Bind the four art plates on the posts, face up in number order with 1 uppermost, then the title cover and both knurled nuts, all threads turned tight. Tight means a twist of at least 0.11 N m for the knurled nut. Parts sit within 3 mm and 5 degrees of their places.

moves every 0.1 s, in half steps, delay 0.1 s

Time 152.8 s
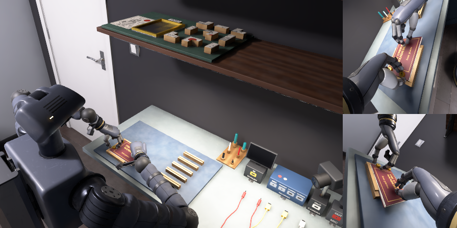C535 R459737505486584553478445581003t515538624i523556626m506556625r490540566l478539559e519715395 L430738518499600500402499482023t515472624i523434625m506434626r490460566l479460559e329669519

L501500501500424500500
L501500501500418500500
L503500503500408500500
L503500503500400500500
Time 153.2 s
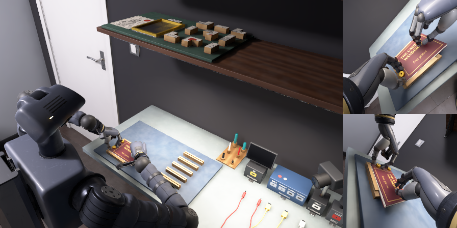C535 R459737505486584553478445581003t515538624i523556626m506556625r490540566l478539559e519715395 L430738518499600500428499431023t515472624i523434625m506434626r490460566l479460559e334672522

L503500503501406499500e599524537
L503500500501426501500t500495500i500503500m500506499
L500500500500462503500
L500502500500492503500i500504500m500505500
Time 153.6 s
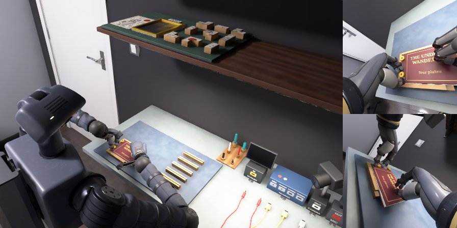C535 R459737504486584553478445581003t515538624i523556626m506556625r490540566l478539559e519715395 L431738518501600500480500402019t515470624i523435625m506437625r490460566l479460559e353677530

L499502501t500496500i500504500m500504500
L499500501500502500500t500501500i500504500m500499500
Li500504501
Lt499499499i500500501m500501499
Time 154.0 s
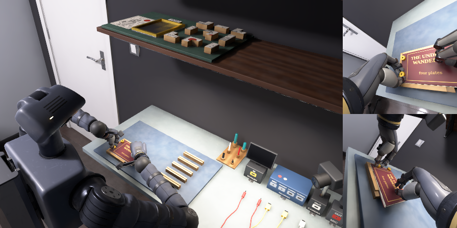C535 R459737505486584553478445581003t515538624i523556626m506556625r490540566l478539559e519715395 L430738518500600500480500402014t516469625i524439625m506439625r490460566l479460559e354677530

Lt500493498i500501499m500504499r500500499
L500502500t500490498i499502498m500506499r500500497l500500497
Lt500492498m500504499
Lt500492498i499503499r500500497
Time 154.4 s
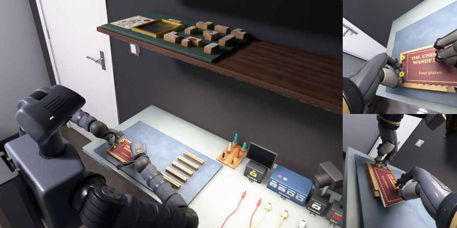C535 R459737505486584553478445581003t515538624i523556626m506556625r490540566l478539559e519715395 L430738518500600500480500402012t516467624i523440625m506441625r490460564l479460558e354677530

L501500501500520500500t501487496i499506498m500506497r500500497l501499498
L501500501500550500500t501485496i499507498m500507497l501499498
L500500500500576500500t501484495m500508497r500500497l501499498
L500500500500594500500l500500498
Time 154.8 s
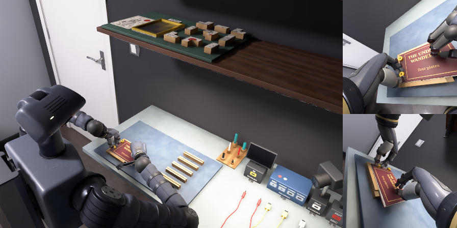C535 R459737505486584553478445581003t515538624i523556626m506556625r490540566l478539559e519715395 L430738518500600500457500410011t516467624i523440625m506441625r490460561l479459555e349676528

L501500501500596500500t501482494i499507498m499509496r500499497l500500498
Rt499490502 L500502500499586499500t501480493i499508497m499510495l500500498e441474470
L500502500499580499500t501480492i499509497r500499498l500499498
L501500501500574500500m500510495r500499498
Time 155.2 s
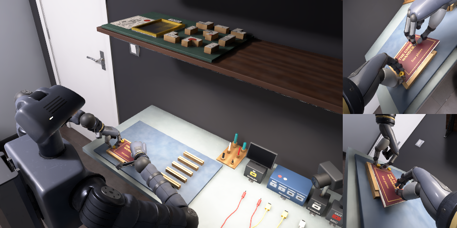C535 R459737504486584553478445581003t515538624i523556626m506556625r490540566l478539559e519715395 L430738518499600500410499456010t516466624i523441625m505441625r490459558l479459552e332671521

L501500501500570500500l500499499
L501500501500568500500
L501500501500570500500i498507497m500511495r499498499
Rt500490501 L501500501500570500500
